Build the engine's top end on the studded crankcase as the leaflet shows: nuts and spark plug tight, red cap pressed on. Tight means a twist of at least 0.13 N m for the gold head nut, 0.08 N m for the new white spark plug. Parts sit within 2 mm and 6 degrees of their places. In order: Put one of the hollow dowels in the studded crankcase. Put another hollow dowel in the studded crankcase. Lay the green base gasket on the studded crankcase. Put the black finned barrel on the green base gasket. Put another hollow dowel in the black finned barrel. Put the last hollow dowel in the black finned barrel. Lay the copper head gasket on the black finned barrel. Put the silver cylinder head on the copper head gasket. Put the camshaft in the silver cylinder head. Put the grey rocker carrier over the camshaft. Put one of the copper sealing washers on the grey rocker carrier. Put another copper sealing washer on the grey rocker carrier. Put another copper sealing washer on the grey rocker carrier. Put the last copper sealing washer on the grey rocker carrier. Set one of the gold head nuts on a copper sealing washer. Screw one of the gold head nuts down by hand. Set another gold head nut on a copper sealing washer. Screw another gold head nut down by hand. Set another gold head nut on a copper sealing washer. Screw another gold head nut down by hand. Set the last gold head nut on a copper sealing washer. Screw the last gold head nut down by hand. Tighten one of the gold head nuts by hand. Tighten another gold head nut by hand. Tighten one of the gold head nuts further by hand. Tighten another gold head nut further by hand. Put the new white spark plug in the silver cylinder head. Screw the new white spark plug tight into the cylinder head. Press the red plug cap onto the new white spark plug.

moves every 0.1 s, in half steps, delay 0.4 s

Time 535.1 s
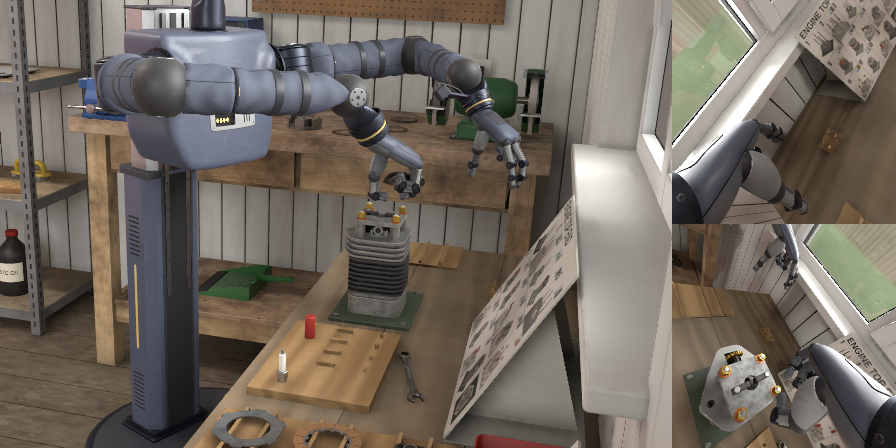C517 R533604610499600500594501534011t517528606i518565608m507543574r490540566l479539559e439550568 L588605671499600500426499568094t515508624i524399625m506399625r490459566l479461560e552553766

R501502499500502500500
R501508499500506500500i499501500
R503514497501512499500
R504520496500518497500
R505524494499518499500
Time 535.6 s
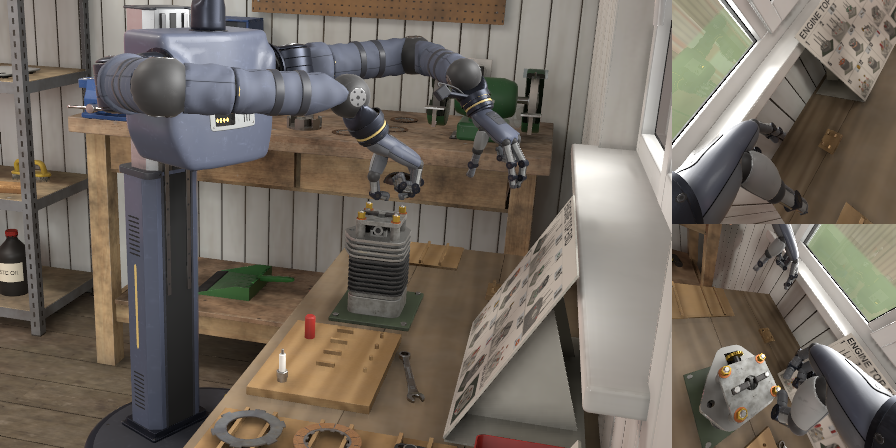C517 R533604610499600500594501534009t518530606i518564608m506543574r490540566l478539560e439551568 L588605671499600500426499568094t515508624i524399625m506399625r490459566l479461560e552553766

R504522496500516500500
R503522497500510500500
R500522500
R499518501
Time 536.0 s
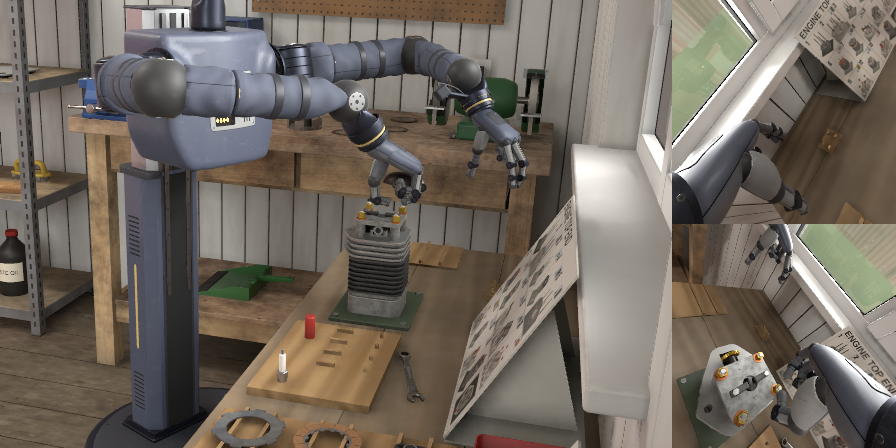C517 R534608609500600500597500524009t518530606i518565607m507543574r490540566l478539560e439551568 L588605671499600500426499568094t515508624i524399625m506399625r490459566l479461560e552553766

hold
hold
hold
Rt500505500i501495500
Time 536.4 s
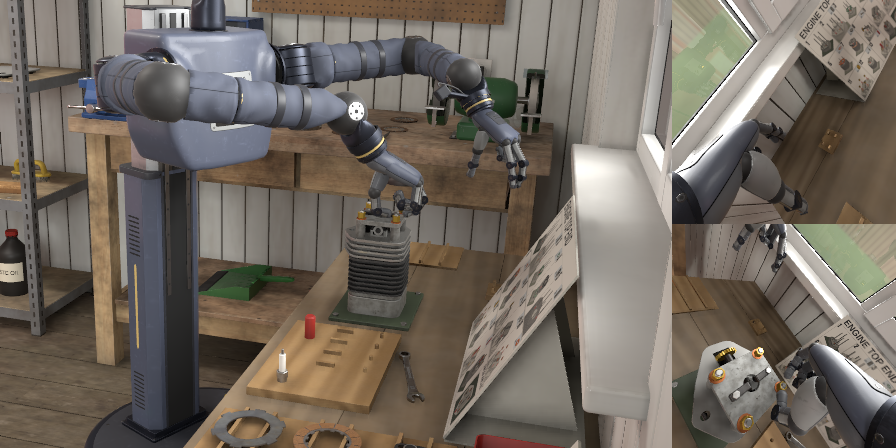C517 R535613609500600500598500518009t518530606i518565607m507543574r490540566l478539560e440553568 L588605671499600500426499568094t515508624i524399625m506399625r490459566l479461560e552553766

hold
hold
Rt500499500i500495500
Rt500497500
Rt500500499i500498499r500500499
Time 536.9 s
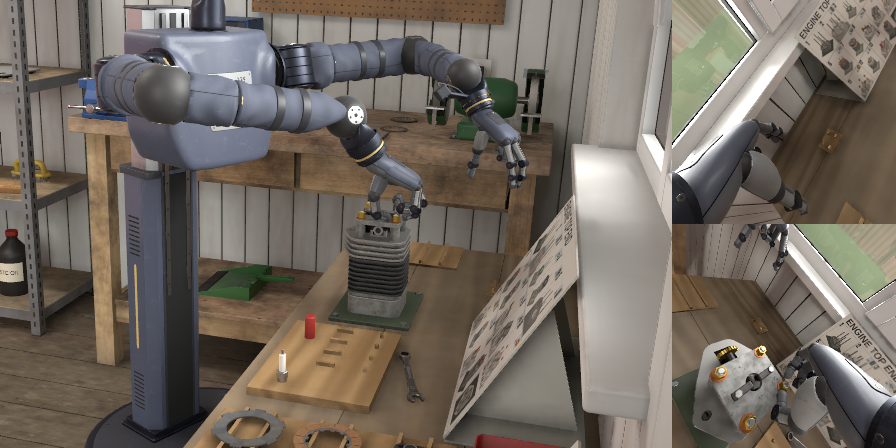C517 R534613609500600500598500519006t518532606i518562608m507543574r490540566l478539560e440553568 L588605671499600500426499568094t515508624i524399625m506399625r490459566l479461560e552553766

Rt501507497i502494496m500500497r500500497l500500498
Rt501512494i502490493l501500497
R499500499t501512494i502489493m500500497r500500497
Ri502488494m500500497r500500497l501501497
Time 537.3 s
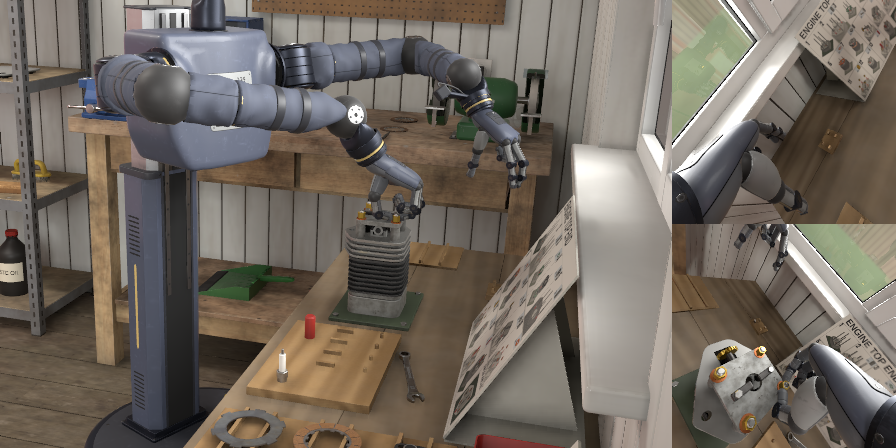C517 R535613609500600500598500519004t517531607i518558608m507543574r490540566l478539560e440553568 L589605671499600500426499568094t515508624i524399625m506399625r490459566l479461560e552553766

Rt501510496i502489495m500500497r500500497
Rt500505498i501493497m500500497r500500497l500500498
Rm500500497r500500497l500500498
Rt501507497i502492496m500500497l500500498
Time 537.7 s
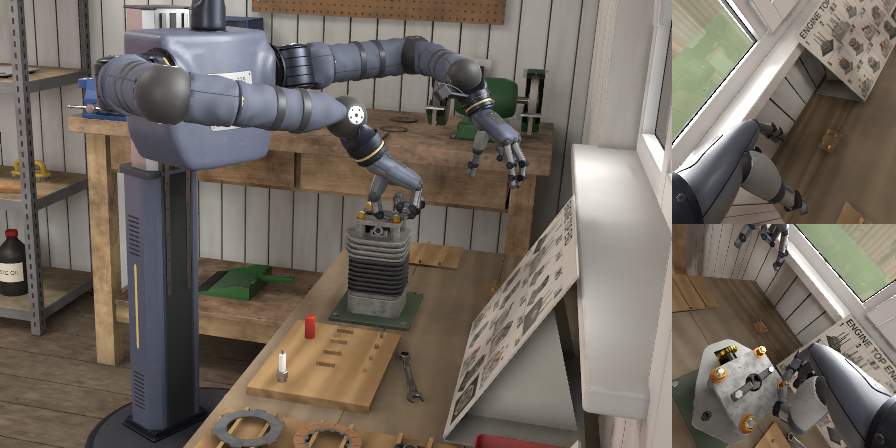C517 R535613609500600500598500519002t518534606i518558607m507543571r490540562l479540557e440553568 L588605671499600500426499568094t515508624i524399625m506399625r490459566l479461560e552553766

Rt501508496i502491495m500500497r500501497l500501498
R499500499500504500500t501510495i502489494m500500497l500501498
R499500499500510500500t501512494i502488493m500501498l500501498e503488503
R499500499500518500500t501513493i503487492m500501498r499501499
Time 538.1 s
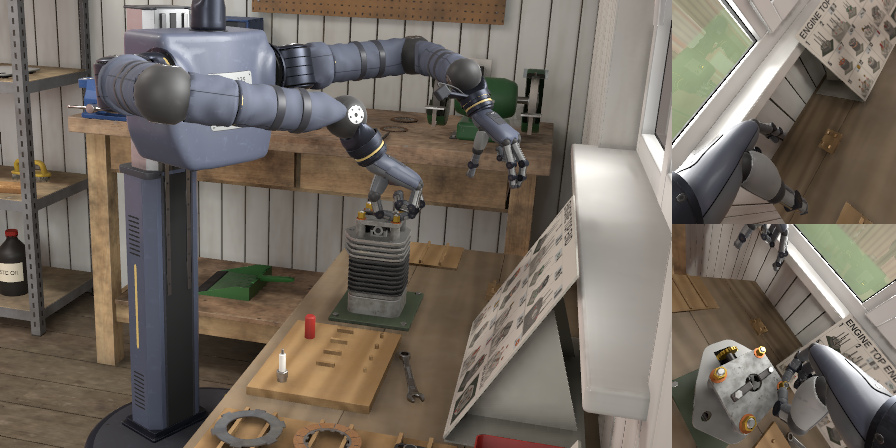C517 R535613609500600500598500519002t518534606i518558608m507543567r491540559l479540554e440553568 L588605671499600500426499568094t515508624i524399625m506399625r490459566l479461560e552553766

R499500499500526500500m500501499l500501499
R499500499500530500500t501511494i502488493m500501499r499501499
R499500499500534500500t502507497i502492496r500501499
R499500499500534500500t501506497i501493496r500502499
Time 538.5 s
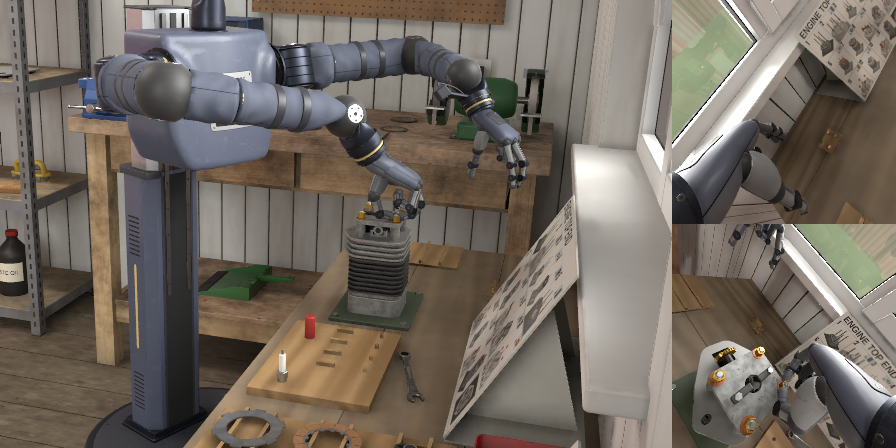C517 R535613609500600500599500511002t518534606i518558608m507544564r490541557l478541551e440552569 L588605671499600500426499568094t515508624i524399625m506399625r490459566l479461560e552553766

R499500499500534500500t501505498i501494497
R497500500500534500500
R499500501500536500500e518490510
R499500501500534500500t502505497i501494497
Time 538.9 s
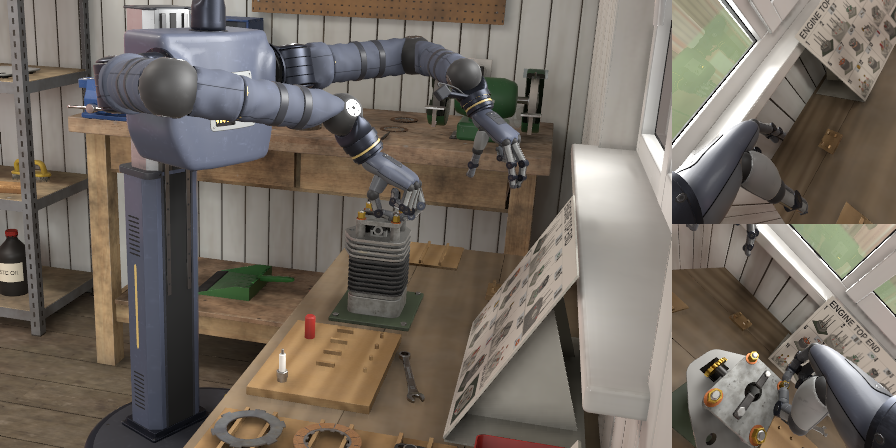C517 R534613609501600500599499486002t517534606i518558608m507545563r490542556l478542551e442551570 L588605671499600500426499568094t515508624i524399625m506399625r490459566l479461560e552553766

R499500501500532500500t502507496i501492496
R499500501501526501500t502505498i501494497
R499500501501518501500t502506497i501493496
R499500501500510500500t503507496i502492495
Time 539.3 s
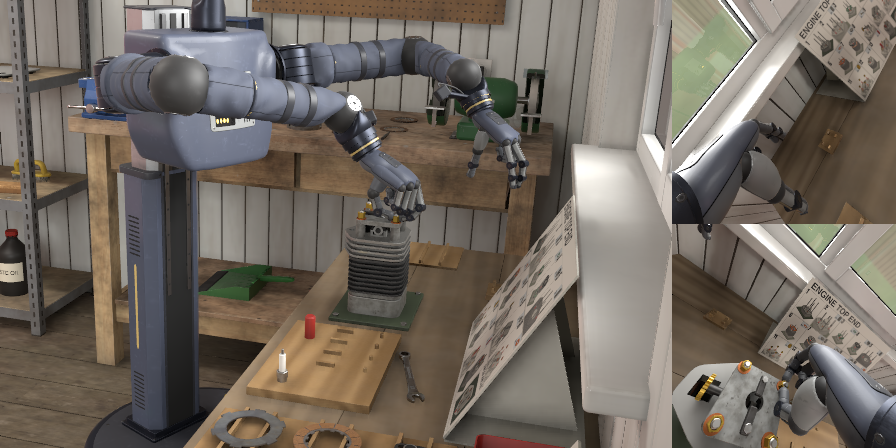C517 R534613608501600500592499460002t516534606i518557608m507545563r490543556l478542551e446550572 L588605671499600500426499568094t515508624i524399625m506399625r490459566l479461560e552554766

Rt503509496i502490495
Rt503510495i502489494
Rt503512494i502488493
Ri503487492
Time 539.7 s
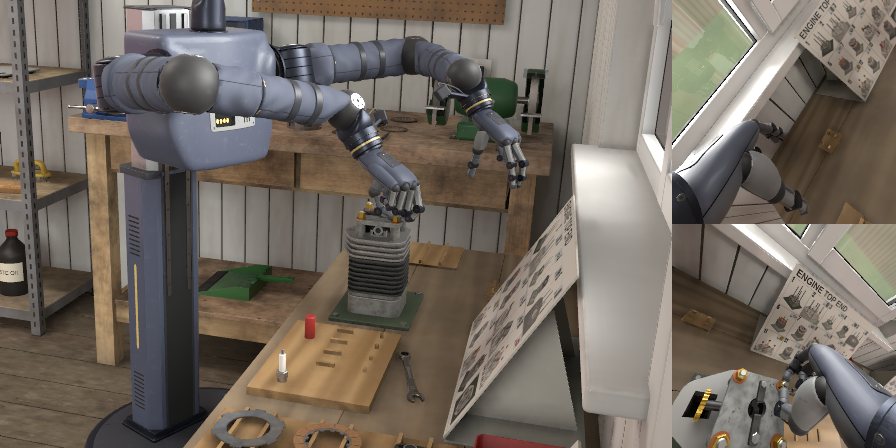C517 R534613608501600500585500447002t516534606i518558608m507545563r490543556l478542551e449550573 L588605671499600500426499568094t515508624i524399625m506399625r490459566l479461560e552554766

Rt501506497i501493496
Rt500499500i500499500
Rt500498500i500502500
Rt501497501i500503500
Rt500496500i499504500
Rt500496500i499505500m500499503r500499502l500499501
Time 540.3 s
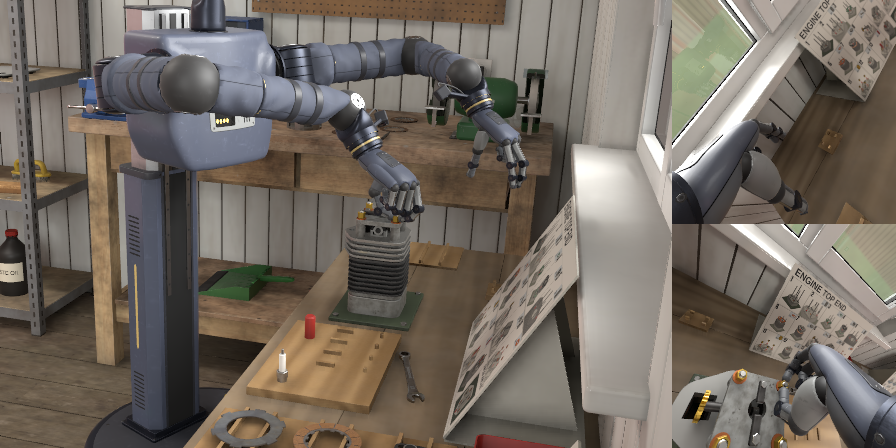C517 R534613608501600500585499447002t516534606i518557608m507545563r490543556l478542551e449550573 L588605671499600500426499568094t515508624i524399625m506399625r490459566l479461560e552554766

Rt500498500m500499506r500496504l501498505
Rt501499500r500499505l500499503
Ri500501500m500500506r500499503l501498506
Rt501500500m500500506r500501504
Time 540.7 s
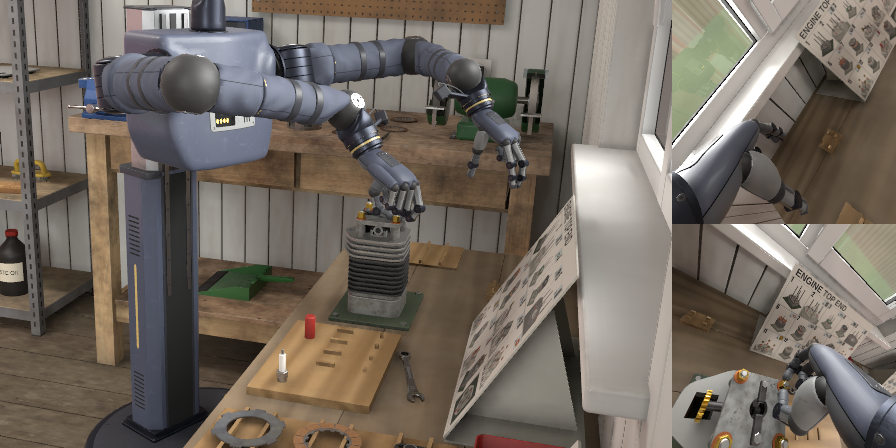C517 R534613609501600500585500447008t516531606i518561608m507545563r490543556l478542551e449550574 L588605671499600500426499568094t515508624i524399625m506399625r490459566l479461560e552554766

Rr500500504
Rl500500502
Rr500500502
R500500500500498500500r500500502
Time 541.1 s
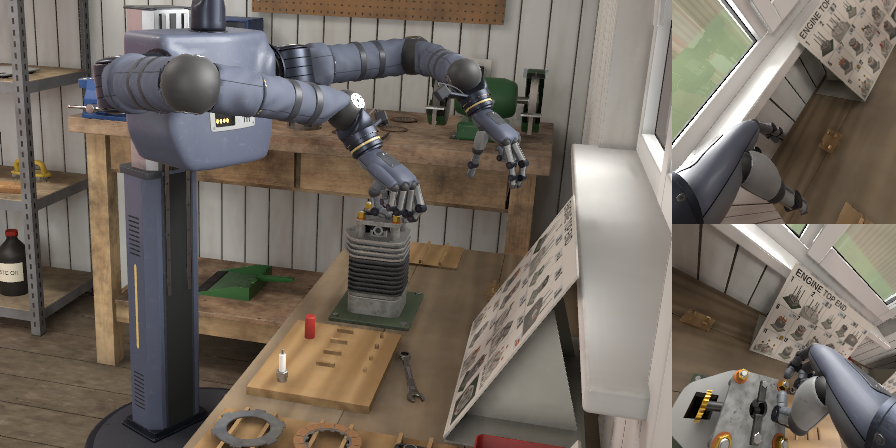C517 R534613609501600500585500447010t517529606i518564608m507544570r490541561l478540556e449550574 L588605671499600500426499568094t515508624i524399625m506399625r490459566l479461560e552554766

R500500500500492500500
R500500500500484500500r500499501
R500500500500474500500
R500500500500468500500
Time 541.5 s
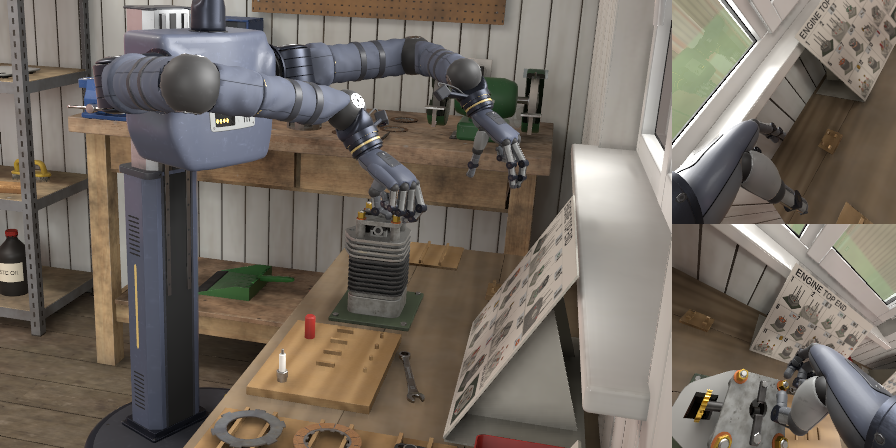C517 R534613609501600500585500447010t517529606i518565608m507544574r490541564l478539559e449550574 L588605671499600500426499568094t515508624i524399625m506399625r490459566l479461560e552554766

R500498500500466500500e478494488
R500498500500466500500
R500498500500466500500
R500500500500464500500
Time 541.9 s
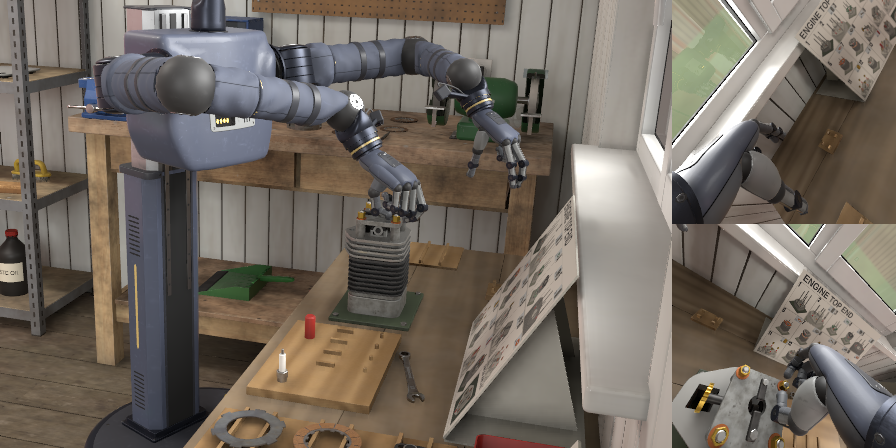C517 R534614609500600500592500461010t517529606i518565608m507544574r490540566l478539559e446551572 L588605671499600500426499568094t515508624i524399625m506399625r490459566l479461560e552554766

R501500499500464500500
R500500500501466499500
R500500500501468499500
R500500500500474500500
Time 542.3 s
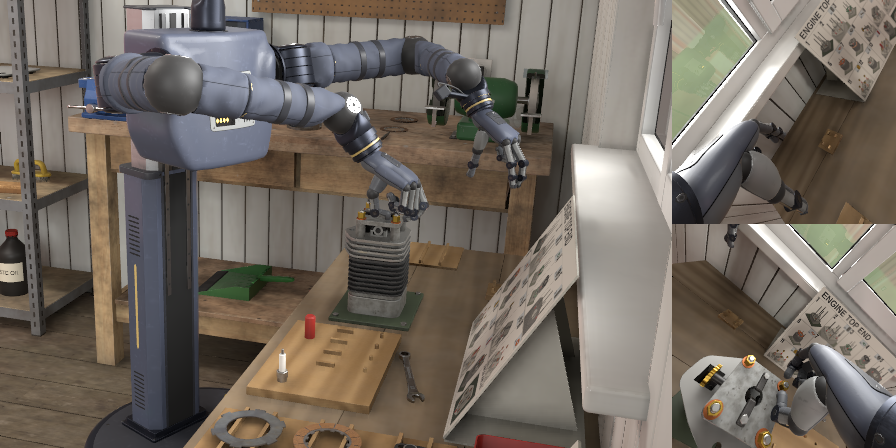C517 R534613609500600500599500486010t517529606i518565608m507544574r490540566l478539559e442550570 L588605671499600500426499568094t515508624i524399625m506399625r490459566l479461560e552553766

R500500500500482500500
R500500500500490500500
R500500500500496500500
hold
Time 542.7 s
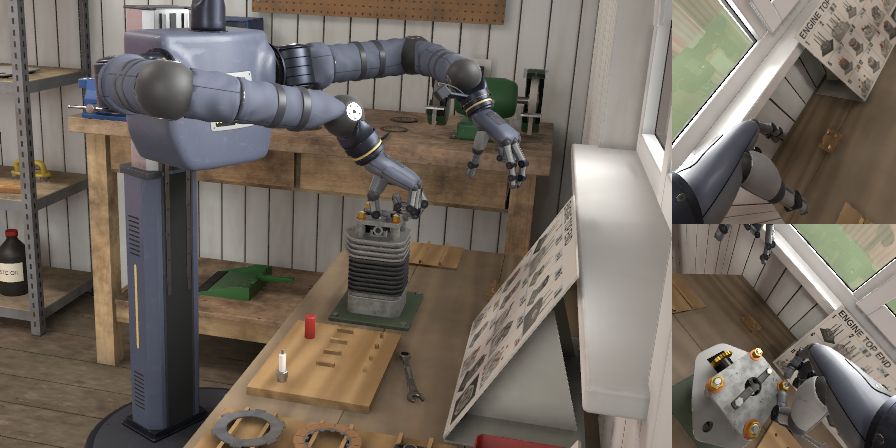C517 R535613609500600500599500512010t517529606i518565608m507544574r490540566l478539559e440552569 L588605671499600500426499568094t515508624i524399625m506399625r490459566l479461560e552553766

hold
Rt500504500i500496500
Rt500505500i500495500
Ri501495500
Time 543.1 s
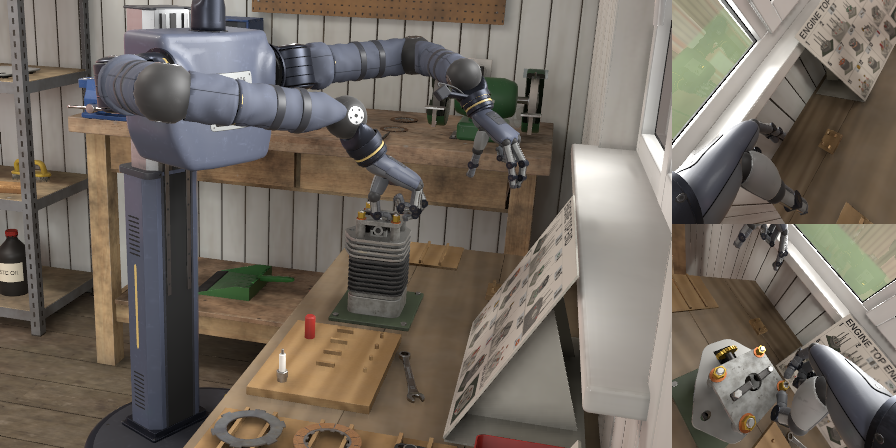C517 R535613609500600500598500519010t517529606i518565608m507544574r490540566l478539559e440553568 L588605671499600500426499568094t515508624i524399625m506399625r490459566l479461560e552553766

Ri501495500
Rt500497500i501495500
Rt500500499i500497499
Rt501509495i501491494m500500498r500500498l501500498
Rt502517491i503486489m500500497r500500497
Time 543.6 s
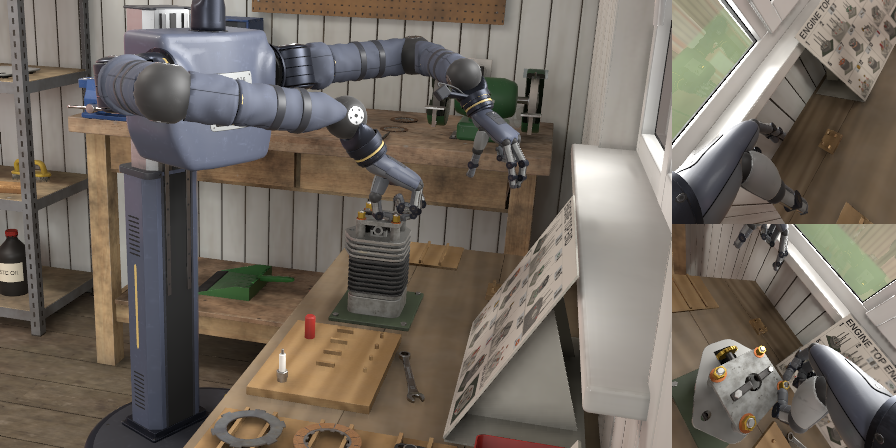C517 R535613609500600500598500519004t517533607i518560608m507544574r490540566l478539559e440553568 L588605671499600500426499568094t515508624i524399625m506399625r490459566l479461560e552553766

Rt502512494i503488492l501500497
Ri502488493m500500497r500500497
Rt501508497i502490495m500500497r500500497l501500498
Rm500500497l500500498
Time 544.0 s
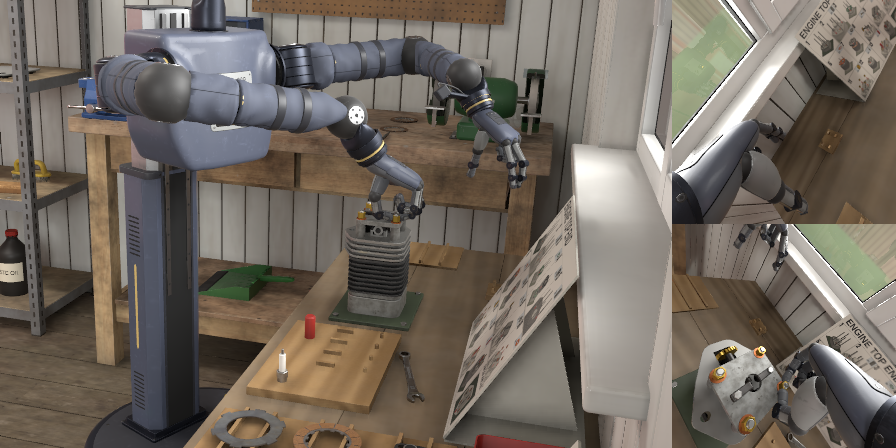C517 R535613609500600500598500519003t517533606i518558608m507544573r490540565l479539558e440553568 L589605671499600500426499568094t515508624i524399625m506399625r490459566l479461560e552553766

Rm500500497r500500497l500500498
Rm500500497l500500498
hold
Rm500500497r500501498l500501498
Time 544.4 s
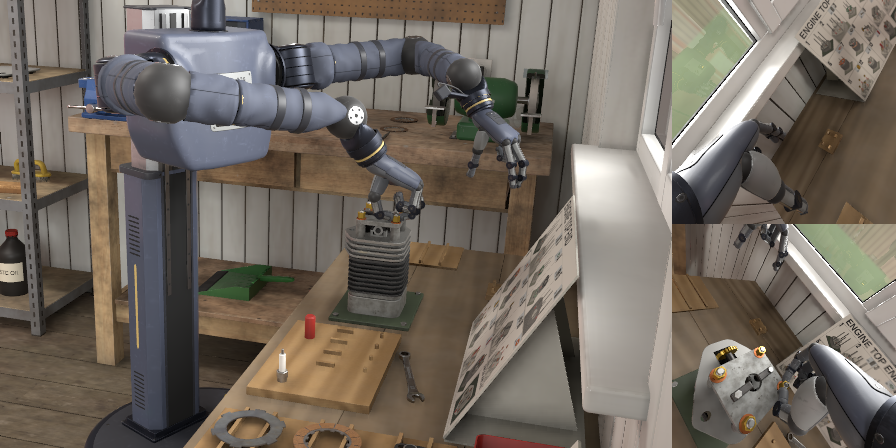C517 R535613609500600500598499519002t518534606i518558608m507544569r490540561l479539555e440553568 L588605671499600500426499568094t515508624i524399625m506399625r490459566l479461560e552553766

hold
hold
Rm500501499r499501499l500501499
hold
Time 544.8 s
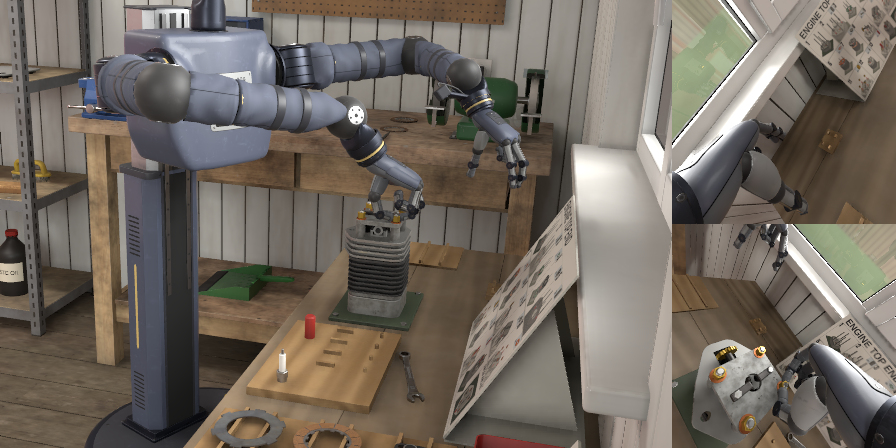C517 R535613609500600500598499519002t518534606i518558608m507544565r490540559l479540553e440553568 L588605671499600500426499568094t515508624i524399625m506399625r490459566l479461560e552553766

R497500500
Rr500501499l500501499
Rt500509495i502489494
Rt501511494i503487492r500501499
Rt501513493i503486491r500501499
Rt502516491i504483489
R499500499500506500500t502518490i504482488e503488503
R499500499500512500500t502518489i504481487e503488503
R499500499500520500500
R499500499500526500500t501515492i503484490m500500499
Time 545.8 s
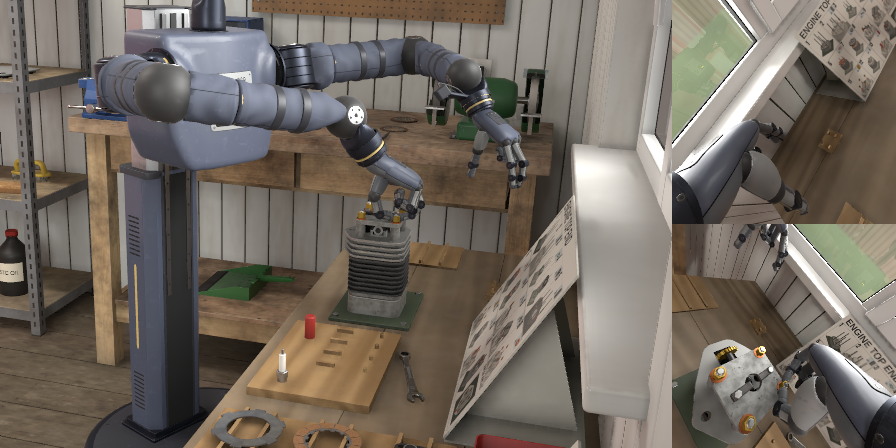C517 R535613609501600500598499519003t518534606i518558608m507545563r490543556l478542551e440553568 L589605671499600500426499568094t515508624i524399625m506399625r490459566l479461560e552553766

R496500499500530500500t501510495i502488493r500501499
R496500499500530500500t502508496i502490494
R497500497501530501500i501489494
R497500497501530501500t503511494i502487492
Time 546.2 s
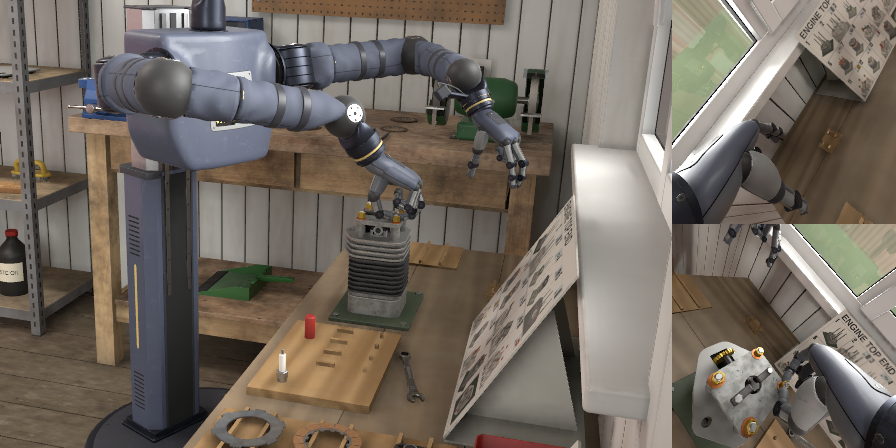C517 R535613609501600500600499507003t517534606i519558608m507545563r490543556l478542550e440551569 L588605671499600500426499568094t515508624i524399625m506399625r490459566l479461560e552553766

R497500500499528501500t503512493i502486491r500500501
R496500502499528501500t502514492i503485490e518490510
R496500502500530500500t503516491i504483489
R496500502500530500500t503518489i504482487
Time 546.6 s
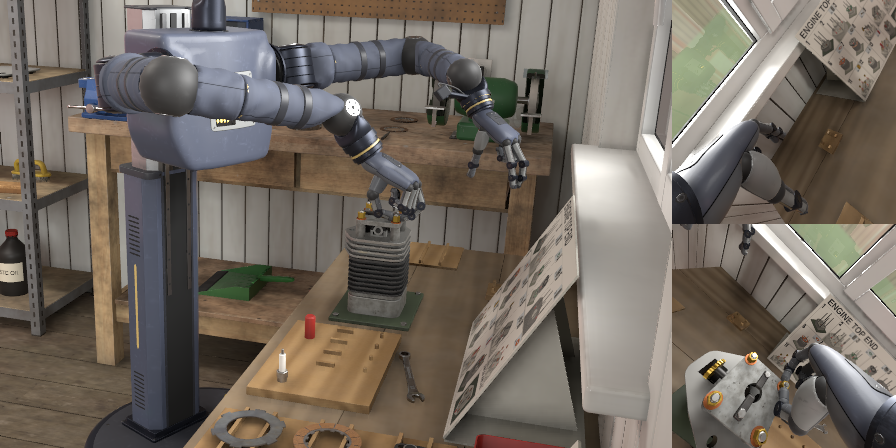C517 R534613609501600501599499484002t517534606i518557608m507545562r490544555l478542550e442550570 L589605671499600500426499568094t515508624i524399625m506399625r490459566l479461560e552553766

R496500502500528500500
R496500502500528500500
R496500502501522501500
R496500502501514501500
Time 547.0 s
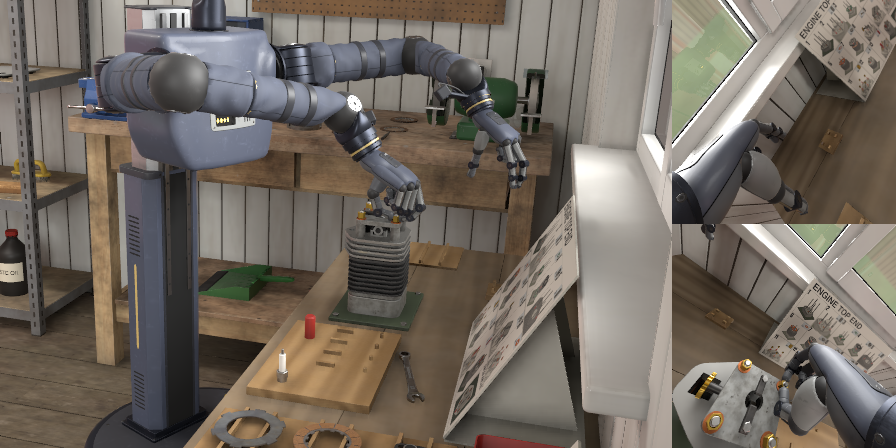C517 R534613608501600500592499462002t516535606i519557608m507545562r490543556l478542550e446549572 L589605671499600500426499568094t515508624i524399625m506399625r490459566l479461560e552553766

R496500502499508501500
hold
hold
R497500500501500501500
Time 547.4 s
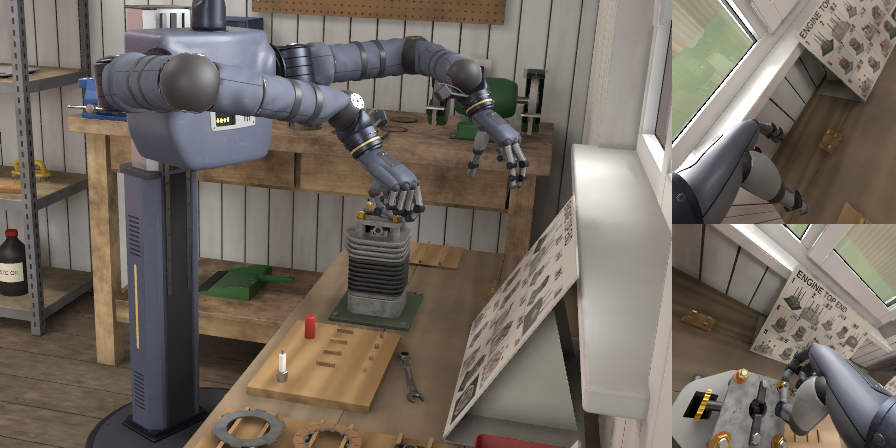C517 R534613609501600500584499446001t515535606i519557608m507545562r490543556l478542550e449549574 L589605671499600500426499568094t515508624i524399625m506399625r490459566l479461560e552553766

hold
hold
Rt503509495i502490494
Rt500500499i500499500
